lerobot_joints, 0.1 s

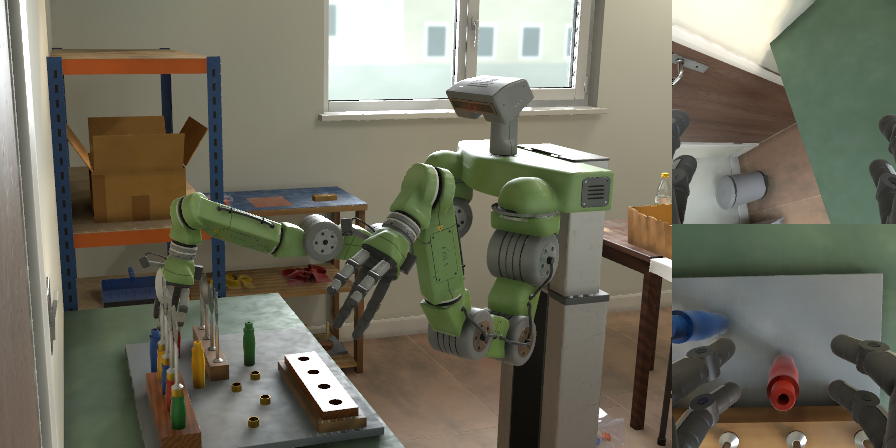R joints -2 66 24 22 41 -120 132, 764 -171 111, 25 0 -97, 2 -100 0, 66, tips 18 -41 147, 18 41 147, -18 41 146, -18 -41 146. L joints 33 23 75 66 117 157 142, 543 469 321, 66 33 -68, -29 -72 -63, 126, tips 18 74 147, 18 -74 147, -18 -74 147, -18 74 147. Torso joints 544. Base. Camera 922 1658 745, -28 -93 -22, -96 29 1
{"right_j1.pos": -2.3, "right_j2.pos": 65.8, "right_j3.pos": 24.2, "right_j4.pos": 21.8, "right_j5.pos": 40.6, "right_j6.pos": -120.0, "right_j7.pos": 132.1, "right_grip.pos": 52, "right_thumb_x.pos": 18.4, "right_thumb_y.pos": -41.3, "right_thumb_z.pos": 146.7, "right_index_x.pos": 18.4, "right_index_y.pos": 40.7, "right_index_z.pos": 146.7, "right_middle_x.pos": -18.4, "right_middle_y.pos": 40.9, "right_middle_z.pos": 146.3, "right_ring_x.pos": -18.4, "right_ring_y.pos": -41.4, "right_ring_z.pos": 146.5, "left_j1.pos": 32.7, "left_j2.pos": 22.6, "left_j3.pos": 74.6, "left_j4.pos": 66.2, "left_j5.pos": 117.4, "left_j6.pos": 156.9, "left_j7.pos": 141.7, "left_grip.pos": 100, "left_thumb_x.pos": 18.4, "left_thumb_y.pos": 74.0, "left_thumb_z.pos": 146.6, "left_index_x.pos": 18.4, "left_index_y.pos": -74.1, "left_index_z.pos": 146.5, "left_middle_x.pos": -18.4, "left_middle_y.pos": -74.1, "left_middle_z.pos": 146.5, "left_ring_x.pos": -18.4, "left_ring_y.pos": 74.1, "left_ring_z.pos": 146.5, "t1.pos": 543.6, "forward.pos": 0.0, "left.pos": 0.0, "turn_left.pos": 0.0}

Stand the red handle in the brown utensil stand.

{"right_j1.pos": -2.2, "right_j2.pos": 65.4, "right_j3.pos": 23.9, "right_j4.pos": 22.3, "right_j5.pos": 40.1, "right_j6.pos": -119.1, "right_j7.pos": 131.5, "right_grip.pos": 53, "right_thumb_x.pos": 18.4, "right_thumb_y.pos": -41.4, "right_thumb_z.pos": 146.7, "right_index_x.pos": 18.4, "right_index_y.pos": 41.2, "right_index_z.pos": 146.7, "right_middle_x.pos": -18.4, "right_middle_y.pos": 40.9, "right_middle_z.pos": 146.5, "right_ring_x.pos": -18.4, "right_ring_y.pos": -41.1, "right_ring_z.pos": 146.7, "left_j1.pos": 32.6, "left_j2.pos": 22.6, "left_j3.pos": 74.6, "left_j4.pos": 66.2, "left_j5.pos": 117.4, "left_j6.pos": 156.9, "left_j7.pos": 141.7, "left_grip.pos": 100, "left_thumb_x.pos": 18.4, "left_thumb_y.pos": 74.0, "left_thumb_z.pos": 146.6, "left_index_x.pos": 18.4, "left_index_y.pos": -74.1, "left_index_z.pos": 146.5, "left_middle_x.pos": -18.4, "left_middle_y.pos": -74.1, "left_middle_z.pos": 146.5, "left_ring_x.pos": -18.4, "left_ring_y.pos": 74.1, "left_ring_z.pos": 146.5, "t1.pos": 543.6, "forward.pos": -0.1, "left.pos": 0.2, "turn_left.pos": 0.0}
